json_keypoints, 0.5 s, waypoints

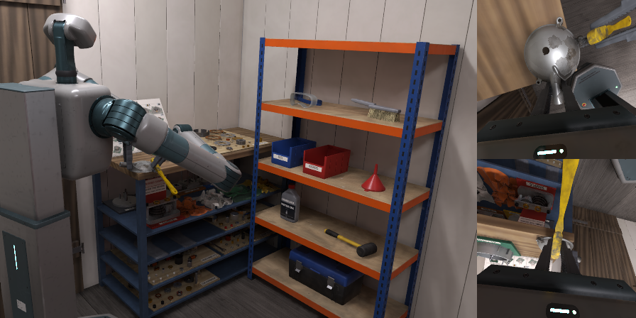R 555 68 906, 12 69 -71, -98 18 0, 21. L 507 198 887, 0 0 -100, -43 -90 0, 26. Base. Camera -822 -1152 1470, 84 47 -28, 50 -86 4
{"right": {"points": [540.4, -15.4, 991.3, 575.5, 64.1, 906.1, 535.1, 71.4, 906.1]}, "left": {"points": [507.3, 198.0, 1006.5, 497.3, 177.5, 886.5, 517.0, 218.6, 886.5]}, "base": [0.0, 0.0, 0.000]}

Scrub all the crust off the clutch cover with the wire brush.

{"right": {"points": [547.4, -8.2, 982.6, 570.2, 74.1, 897.8, 550.1, 77.1, 897.7]}, "left": {"points": [500.8, 179.8, 1006.6, 498.6, 169.0, 886.7, 502.4, 189.8, 886.6]}}
